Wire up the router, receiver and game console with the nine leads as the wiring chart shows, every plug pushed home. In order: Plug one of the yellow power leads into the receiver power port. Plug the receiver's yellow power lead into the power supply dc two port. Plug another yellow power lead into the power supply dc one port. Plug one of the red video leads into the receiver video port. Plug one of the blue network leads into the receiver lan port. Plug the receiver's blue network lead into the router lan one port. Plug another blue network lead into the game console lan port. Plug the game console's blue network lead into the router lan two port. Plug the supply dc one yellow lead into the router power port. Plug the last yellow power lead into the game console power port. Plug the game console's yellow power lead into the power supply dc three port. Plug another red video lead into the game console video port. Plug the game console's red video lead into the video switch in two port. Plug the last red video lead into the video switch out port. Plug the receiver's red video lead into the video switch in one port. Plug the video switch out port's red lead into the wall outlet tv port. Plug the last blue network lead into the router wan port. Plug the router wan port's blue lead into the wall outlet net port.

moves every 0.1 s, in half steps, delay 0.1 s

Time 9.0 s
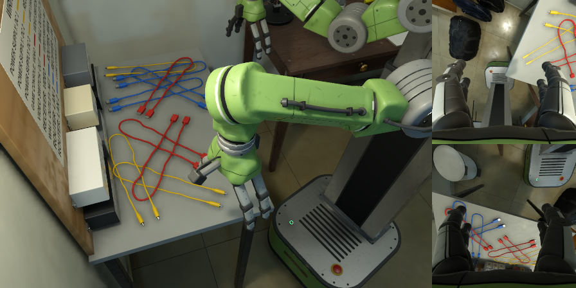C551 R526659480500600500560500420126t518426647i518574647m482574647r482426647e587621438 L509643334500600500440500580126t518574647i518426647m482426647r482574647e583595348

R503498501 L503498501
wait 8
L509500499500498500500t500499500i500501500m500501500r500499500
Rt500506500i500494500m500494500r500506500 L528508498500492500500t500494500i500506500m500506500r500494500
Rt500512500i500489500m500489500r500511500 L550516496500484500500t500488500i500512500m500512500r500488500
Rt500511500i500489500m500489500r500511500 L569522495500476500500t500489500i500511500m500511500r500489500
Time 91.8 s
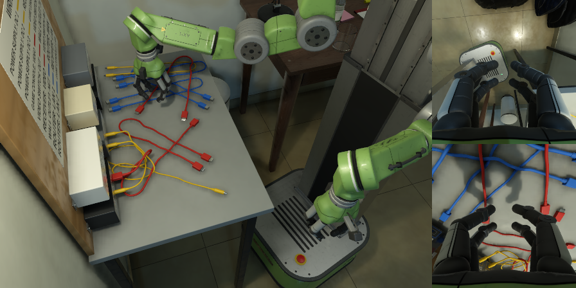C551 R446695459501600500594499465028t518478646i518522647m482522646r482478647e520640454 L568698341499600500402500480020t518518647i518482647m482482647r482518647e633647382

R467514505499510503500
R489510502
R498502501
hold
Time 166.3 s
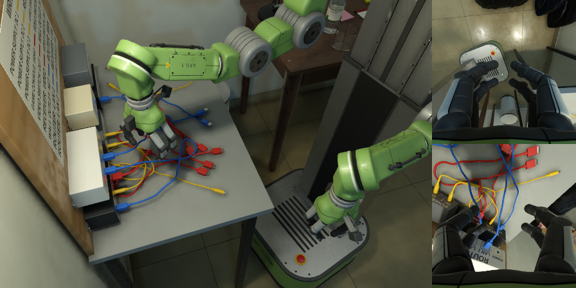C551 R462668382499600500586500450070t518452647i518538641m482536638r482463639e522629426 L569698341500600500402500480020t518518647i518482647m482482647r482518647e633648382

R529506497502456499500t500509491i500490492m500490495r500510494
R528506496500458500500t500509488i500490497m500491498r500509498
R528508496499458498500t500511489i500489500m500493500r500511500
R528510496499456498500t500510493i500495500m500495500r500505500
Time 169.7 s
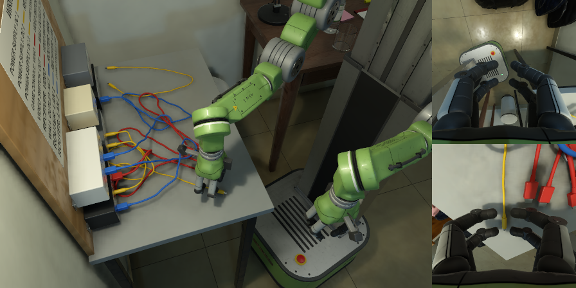C551 R498704376500600500534500594019t518482630i518517631m482517631r482483631e546644436 L569698341499600500402500480020t518518647i518482647m482482647r482518647e633648382

R502532503500508500500
R501526502500504500500
R500518500
R501512502
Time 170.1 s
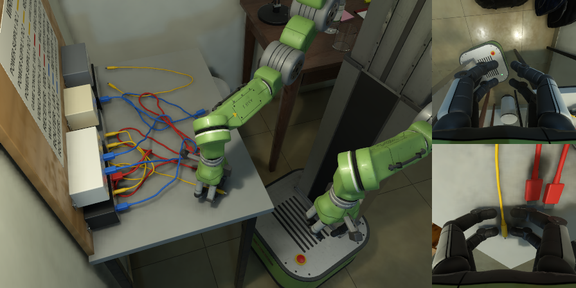C551 R499711376500600500540500592019t518482630i518517631m482517631r482483631e546647436 L569698341499600500402500480020t518518647i518482647m482482647r482518647e633648382

hold
hold
Rt500505500i500495500m500495500r500505500
hold
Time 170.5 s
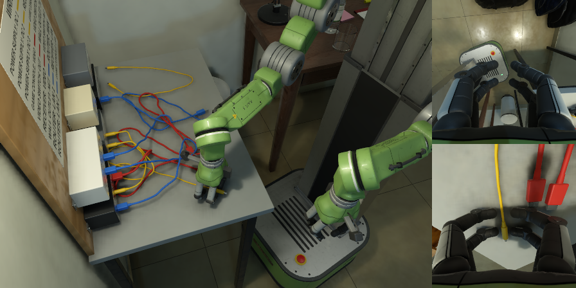C551 R498712376500600500540500591019t518483630i518517630m482517630r482483630e546647436 L569698341499600500402499480020t518518647i518482647m482482647r482518647e633648382

hold
Rt500503500i500495500m500496500r500504500
Rm500496501r500504501
Rt500503501i500496501m500501501r500500501
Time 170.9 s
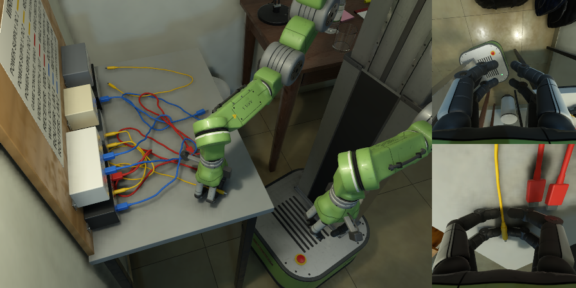C551 R498712376500600500540500591008t518488630i518512630m482512630r482488630e546647436 L569698341499600500402500480020t518518647i518482647m482482647r482518647e633648382

Rt500503500i500496500r500499500
Rt500504500i500495500m500501500
Rt500504500i500495500
Rt500504500i500495500
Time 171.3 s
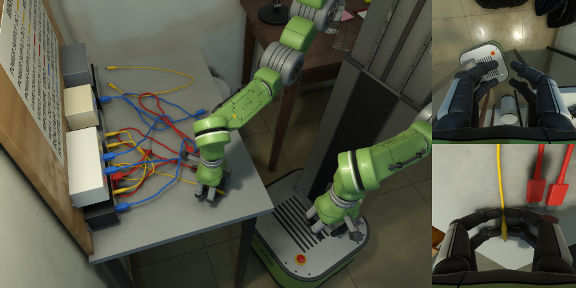C551 R498712376500600500540500591001t518491630i518508630m482512630r482488630e546647436 L569698341499600500402500480020t518518647i518482647m482482647r482518647e633648382

Rt500499500i500499500
Rt500509493i500484489m500484491r500515491
Rt500519484i500472475m500472478r500528478
Rt500525478i500466464m500466468r500534468
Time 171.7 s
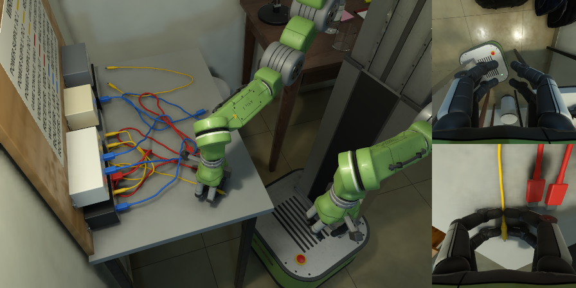C551 R498712376499600500540500591000t518493630i518506630m482510629r482489629e546647437 L569698341499600500402500480020t518518647i518482647m482482647r482518647e633648382

R503498501i500467466m500468470r500533470
R502488499t500522482i500469469m500467471
R501472502t501522481r500533471
R501454502
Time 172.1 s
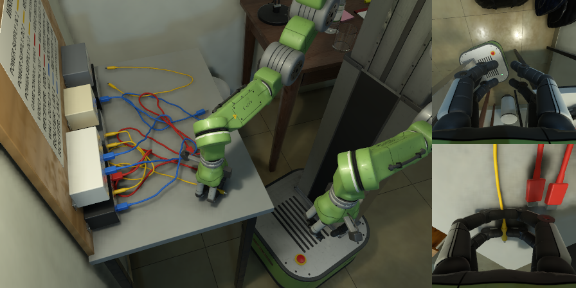C551 R499711376500600500540500591000t518495628i518504628m482510628r482490628e546646437 L569698341500600500402500480020t518518647i518482647m482482647r482518647e633648382

R501448502i500468468
R500456500t499522481
R501472502m500467470
R500486500
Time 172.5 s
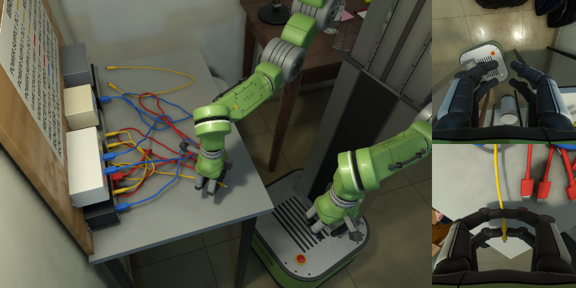C551 R499702376500600500540500591000t519495629i518505629m482510628r482491628e546644437 L569698341499600500402500480020t518518647i518482647m482482647r482518647e633648382

Rt500523479i500467466r500533470
Ri500466465
hold
hold
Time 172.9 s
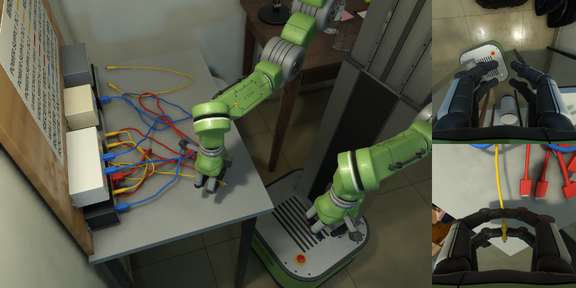C551 R498700376500600500540500591000t519495630i518505630m482510628r482491628e546643436 L569698341500600500402500480020t518518647i518482647m482482647r482518647e633648382

R497482499498508501500
R490462499498522501500
R478438496497542502500
R467424491495560503500
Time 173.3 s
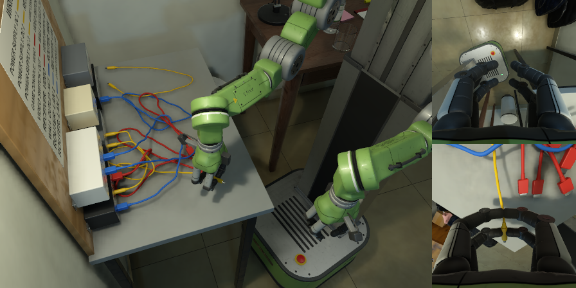C551 R496692375499600499555502583000t519495630i518505630m482510628r482491628e545641435 L569698341499600500402500480020t518518647i518482647m482482647r482518647e633648382

R456428488496578505500
R450440485496590505500
R447450485496596508500
R447456485497598509500
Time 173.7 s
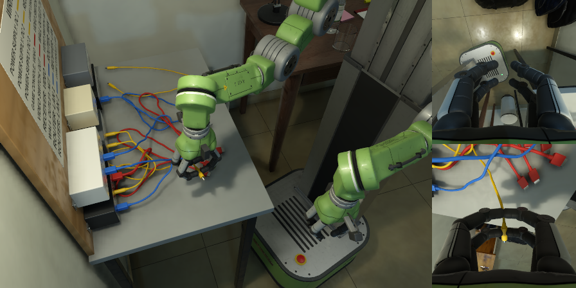C551 R485679372493600498594507533000t519495630i518505630m482510628r482491628e538638429 L569698341499600500402500480020t518518647i518482647m482482647r482518647e633648382

R447460485499598510500
R448462484502598511500
R447466482502598511500
R446474483504598509500
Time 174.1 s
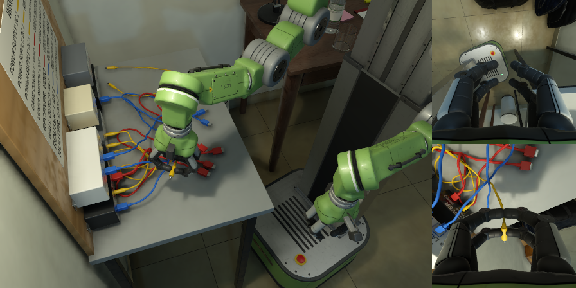C551 R474672369487599505594513469000t519495630i518505630m482510628r482491628e532635422 L569698341499600500402500480020t518518647i518482647m482482647r482518647e633648382

R446486483506598508500
R445496482506594508500e444464448
R443510483506580506500e446462454
R442524485505562504500e445474460 Le500492500
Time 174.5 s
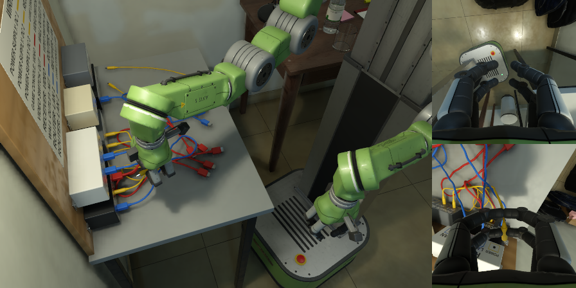C551 R462670365490598518551521416000t519495630i518505630m482510628r482491628e521628411 L569698341500600500402500480020t518518647i518482647m482482647r482518647e633648382

R445532486502538503500
R453534488499516503500
R468526492
R479514494
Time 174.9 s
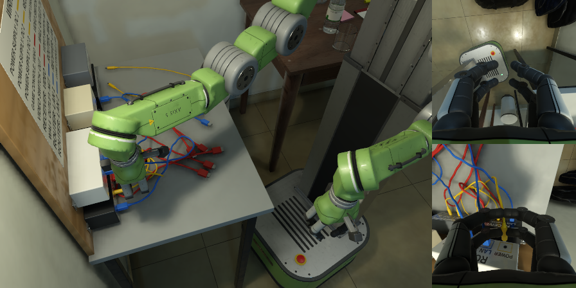C551 R451677363495597523528524407000t519495630i518505630m482510628r482491628e510624403 L568698341500600500402500480020t518518647i518482647m482482647r482518647e633647382

hold
R500500500
hold
R501500502498500501500
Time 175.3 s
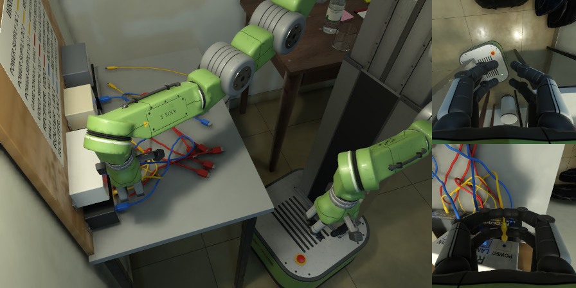C551 R449678362494597522529523407000t519495630i518505630m482510628r482491628e508623402 L569698341499600500402500480020t518518647i518482647m482482647r482518647e633647382

hold
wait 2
R499498503
R497498502
R493498500
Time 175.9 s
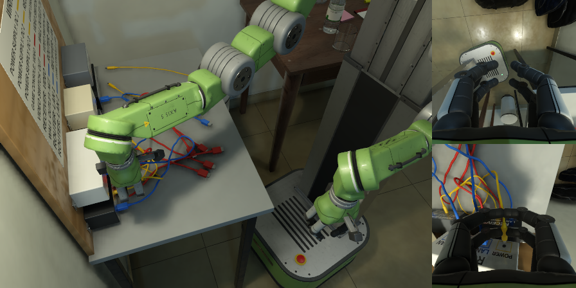C551 R449678362493597522528523407000t519495630i518505630m482510628r482491628e508624402 L569698341500600500402500480020t518518647i518482647m482482647r482518647e633647382

R489498498500498500500
R487496499
R487498499
R490498499
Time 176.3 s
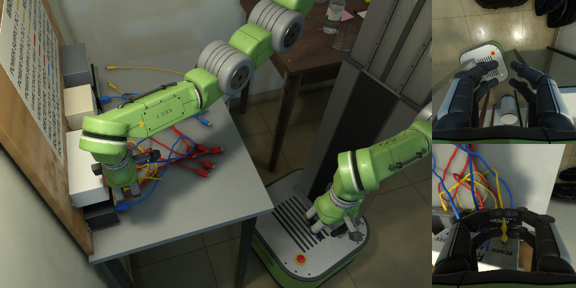C551 R447678361493597522529523407000t519495630i518505630m482510628r482491628e506622401 L569698341499600500402500480020t518518647i518482647m482482647r482518647e633647382

R493498500
R493498500
hold
hold
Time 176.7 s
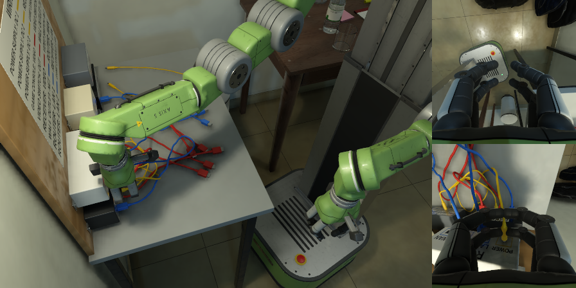C551 R446678361493597522529523407000t519495630i518505630m482510628r482491628e505621401 L569698341499600500402499480020t518518647i518482647m482482647r482518647e633647382

hold
R493498500
R490498499
R483498497
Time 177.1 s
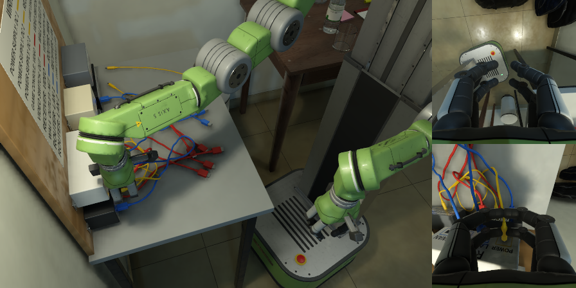C551 R446678361493597522529523407000t519495630i518505630m482510628r482490628e505621400 L569698341499600500402499480020t518518647i518482647m482482647r482518647e633647382

R478498496
R478498496m500467470
R481498496
R487498499
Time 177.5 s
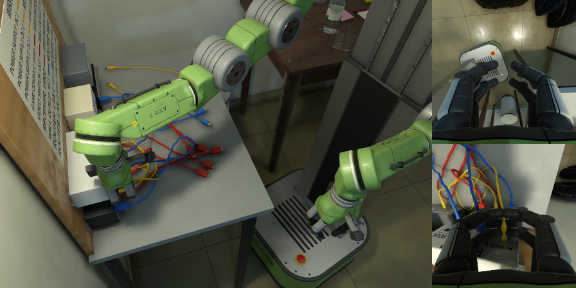C551 R444678360493597522529523407000t519495630i518505630m482509628r482490628e503618399 L569698341499600500402499480020t518518647i518482647m482482647r482518647e633647382

R493498500
R497498502
R499498503
hold
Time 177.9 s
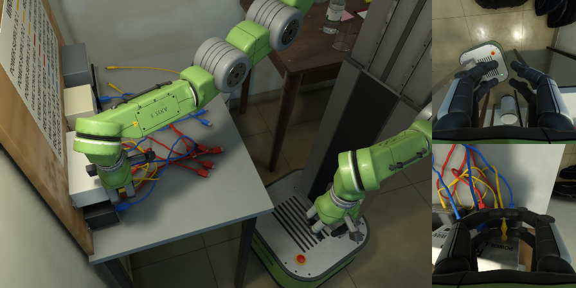C551 R444678360493597521529523407000t519495630i518505630m482509628r482490628e504620400 L569698341499600500402500480020t518518647i518482647m482482647r482518647e633647382

hold
Ri500467466m500467471r500533471
Rt499516486i500474477m500474480r500526480
Rt499501496i500494493m500491495r500509495
Rt500490500i500510500m500506501r500495501
R499500503t500489501i500513501m500508502r500493502
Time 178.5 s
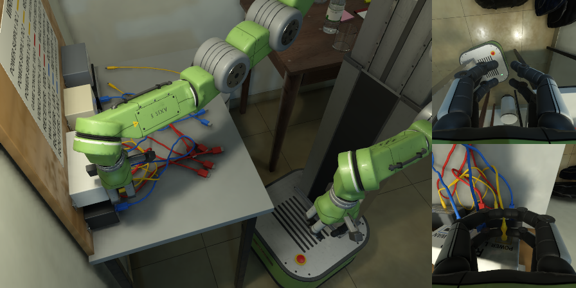C551 R444678360493597521529523407000t518493630i518505630m482510629r482490629e504620400 L569698341499600500402499480020t518518647i518482647m482482647r482518647e633647382

Rt500490502i500513502m500509502r500492502
R501500502t500496501i500506501m500505501
Rm500501500
R502498503t500501500i500499500m500499500r500497501
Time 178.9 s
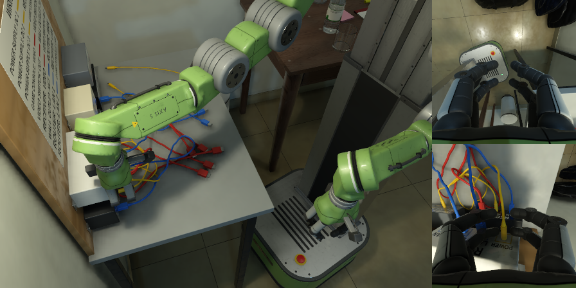C551 R444678360493597522529523407020t518482631i518518631m482518631r482482631e504620400 L568698341500600500402500480020t518518647i518482647m482482647r482518647e633647382

R505492504
R508482504
R522470507r500501500
R537462512497500499500r500502499
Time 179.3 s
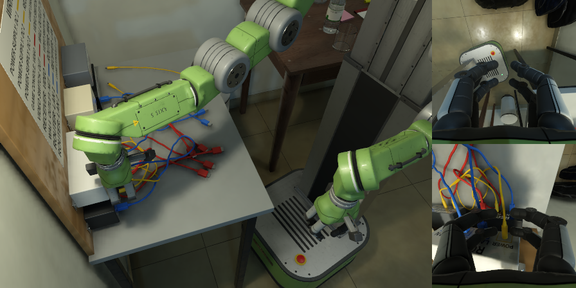C551 R445676361493597521529523407018t518483631i518517631m482517630r482480631e506620401 L569698341500600500402500480020t518518647i518482647m482482647r482518647e633647382

R549462520487500494500
R556462523476500492500
R544470519472500490500r500501500
R526480514476500489500
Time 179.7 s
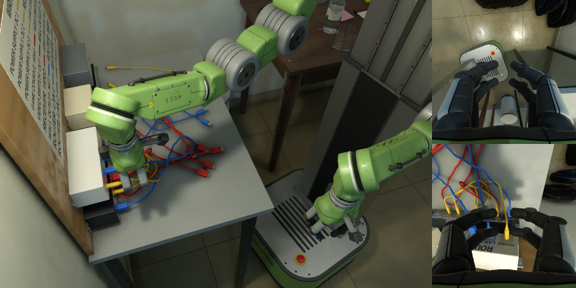C551 R455668364496600509530510405018t518483631i518517631m482517630r482482630e513626410 L569698341499600500402500480020t518518647i518482647m482482647r482518647e633647382

R512490507486500493500e503502519
Re499496506
hold
hold
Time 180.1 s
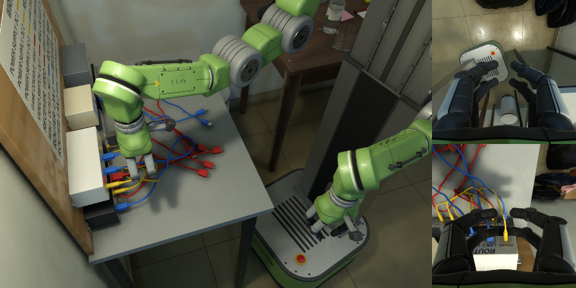C551 R457666365500600500530500405018t518483631i518517631m482517630r482483630e513627413 L569698341500600500402500480020t518518647i518482647m482482647r482518647e633647382

R520498508e516498509 Le500502500
R538498513
R546498515
R543500514
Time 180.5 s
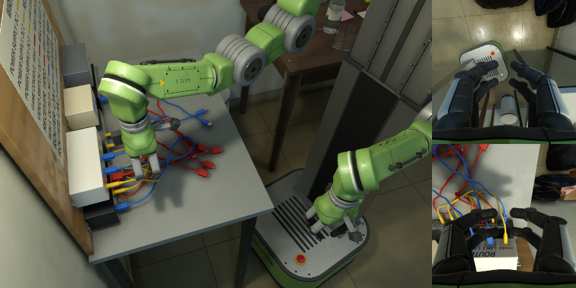C551 R462666366500600500530500405018t518483631i518517631m482517630r482483630e518628416 L569698341500600500402500480020t518518647i518482647m482482647r482518647e633647382

R525500509
hold
hold
hold
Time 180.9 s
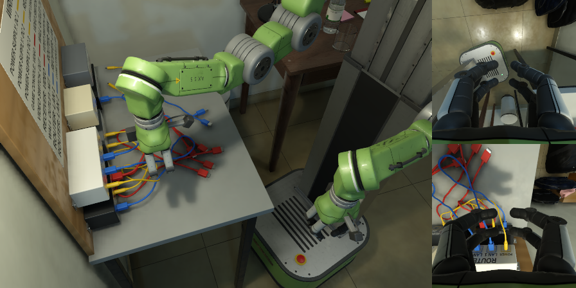C551 R467666368500600500530500405018t518483631i518517631m482517630r482483630e521628417 L569698341500600500402500480020t518518647i518482647m482482647r482518647e633647382

hold
B501496500
B505485500
B510471500
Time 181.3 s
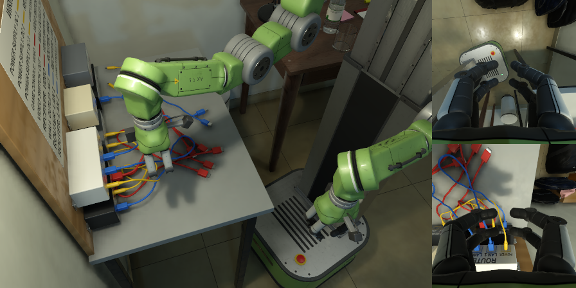C551 R466666368500600500530500405018t518483631i518517631m482517630r482483630e519628419 L568698341499600500402499480020t518518647i518482647m482482647r482518647e631647384

B513462500
B512463500
B508474500
R508496497
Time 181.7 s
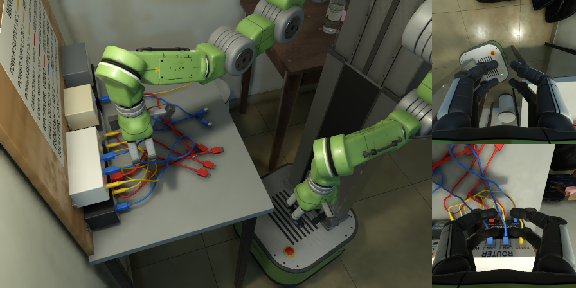C551 R454667378500600500530500405018t518483631i518517631m482517630r482483630e509628427 L556698351500600500402500480020t518518647i518482647m482482647r482518647e621647392

hold
hold
hold
hold
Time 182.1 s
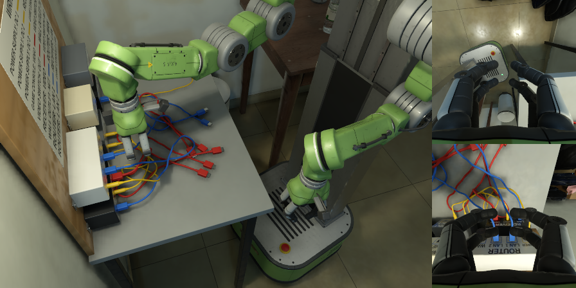C551 R454666379500600500530500405018t518483631i518517631m482517630r482483630e507628428 L556698352499600500402499480020t518518647i518482647m482482647r482518647e619647394

hold
hold
hold
hold
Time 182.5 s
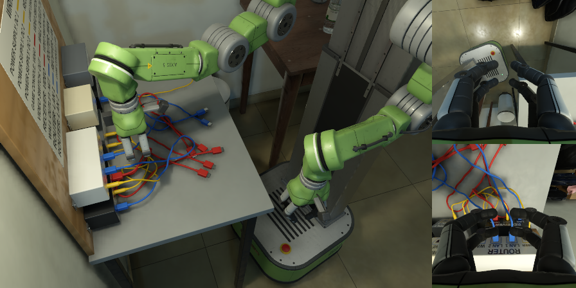C551 R452667380500600500530500405018t518483631i518517631m482517630r482483630e507628429 L554698353500600500402500480020t518518647i518482647m482482647r482518647e619647394

hold
R497500517500504500500
R484504542500508500500e501496523 Le499502498
R471508572500516500500
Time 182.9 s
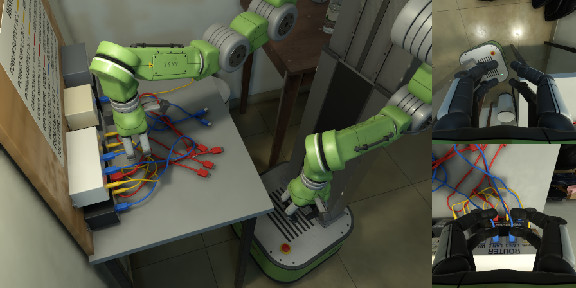C551 R453666380500600500529500404018t518483631i518517631m482517630r482483630e507629429 L555698352499600500402499480020t518518647i518482647m482482647r482518647e619647394

R463512596500522500500
R460516610500526500500
R460520613500526500500
R462532612501524502500
